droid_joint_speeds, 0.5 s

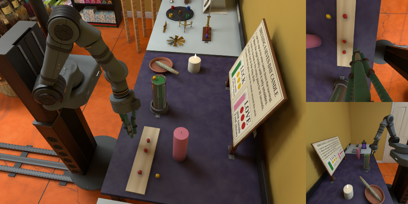R joints 77 -95 23 137 -54 27 100, 386 -151 85, 15 -26 -95, -71 -70 8, 17. Torso joints 804. Base. Camera 615 -659 914, -15 64 -76, 98 18 -5

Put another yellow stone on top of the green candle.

[-0.47, 0.21, -0.51, -0.22, 0.65, 0.50, -0.94, 0.92, 0.000, 0.000, 0.000, 0.000]
